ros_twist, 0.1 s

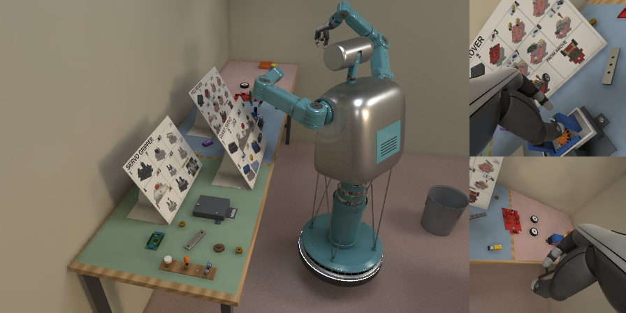R 517 -248 423, 0 0 -100, 100 0 0, 15, tips 15 26 124, 15 67 125, 6 44 74. L 648 111 125, 0 7 -100, -77 -64 -4, 15, tips 15 -26 124, 15 -68 126, 7 -44 73. Base. Camera -761 1289 996, 67 -49 -56, -60 -80 -2

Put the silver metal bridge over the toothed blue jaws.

right_twist: {linear: {x: 0.000, y: 0.000, z: 0.000}, angular: {x: 0.00, y: 0.00, z: 0.00}}
right_gripper: {position: 0.015}
right_thumb: {thumb_x: 0.000, thumb_y: 0.000, thumb_z: 0.000}
right_index: {index_x: 0.000, index_y: 0.000, index_z: 0.000}
right_middle: {middle_x: 0.000, middle_y: 0.000, middle_z: 0.000}
left_twist: {linear: {x: -0.001, y: 0.000, z: 0.090}, angular: {x: 0.00, y: 0.00, z: 0.00}}
left_gripper: {position: 0.015}
left_thumb: {thumb_x: 0.000, thumb_y: 0.000, thumb_z: 0.000}
left_index: {index_x: 0.000, index_y: 0.000, index_z: 0.000}
left_middle: {middle_x: 0.000, middle_y: 0.000, middle_z: 0.000}
cmd_vel: {linear: {x: 0.000, y: 0.000}, angular: {z: 0.00}}
